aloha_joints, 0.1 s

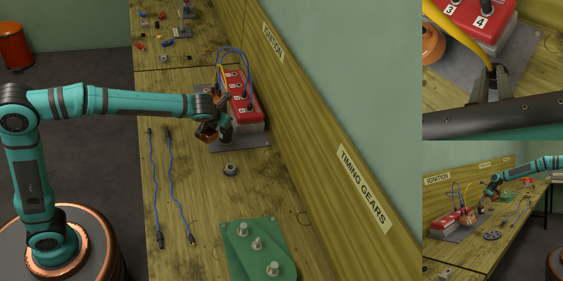R joints -6 3 103 33 42 128, 795 163 955, 52 42 -74, 64 -77 1, 14. Camera 513 -836 1884, 16 69 -71, 98 -19 3
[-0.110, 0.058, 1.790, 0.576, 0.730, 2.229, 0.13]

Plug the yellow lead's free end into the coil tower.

[-0.109, 0.055, 1.791, 0.585, 0.728, 2.224, 0.27]
